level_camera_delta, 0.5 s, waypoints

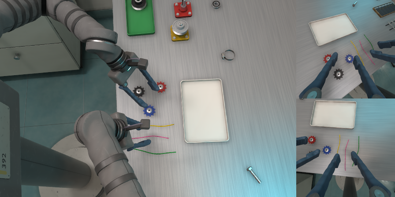R -59 879 180, 40 91 12, 29 0 -96, 38. L -40 878 314, 48 80 -35, -56 -3 -83, 55. Camera 959, -4 94 32, 100 5 0

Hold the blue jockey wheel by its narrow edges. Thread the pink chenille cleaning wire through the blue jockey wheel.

R498523508500518500497 L509521464508498506500
